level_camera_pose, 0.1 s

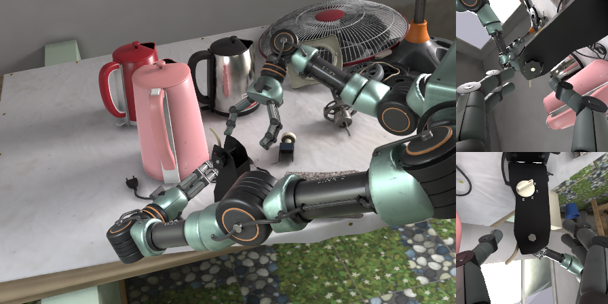R -27 814 1188, -45 64 -62, 82 1 -58, 87, tips 0 -52 146, 12 51 147, -12 52 146. L -130 819 1053, 59 0 81, -56 73 40, 50, tips 0 34 146, 12 -33 147, -12 -33 147. Camera 1004, -5 58 81, 100 9 0
R493703547455564438582501442087t500500500i500500500m500500500 L467705513559500581444573540050t500500500i500500500m500500500

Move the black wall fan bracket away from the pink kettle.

R492706544453564439580500440087i500500499
